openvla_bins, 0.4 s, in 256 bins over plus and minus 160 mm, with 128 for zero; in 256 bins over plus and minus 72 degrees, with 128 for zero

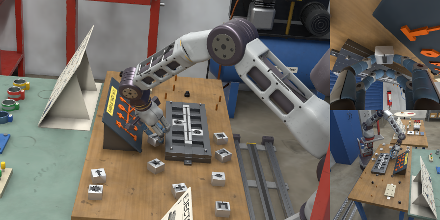R -21 75 1845, 31 62 73, -69 -38 62, 35, tips 19 -26 147, 18 25 147, -18 10 143, -18 -10 143. Base. Camera 967, 8 -88 -46

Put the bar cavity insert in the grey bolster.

169 79 145 126 150 140 40 128 134 126 128 118 123 128 119 125 128 136 125 128 128 128
